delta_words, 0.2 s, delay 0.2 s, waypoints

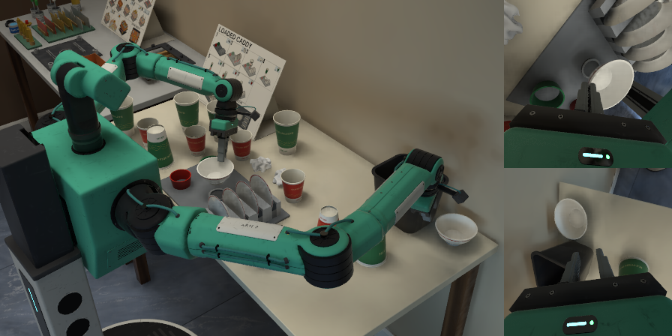R 411 1033 1206, 26 91 32, -46 40 -79, 30. L -142 1077 1541, -14 91 -39, -30 -42 -86, 3. Camera 1191, -3 59 81, 100 5 0

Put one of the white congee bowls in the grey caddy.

R right 48 down 57 near 10 tipaway 2 cw 6 tipleft 2 L right 0 tipaway 0 close 3
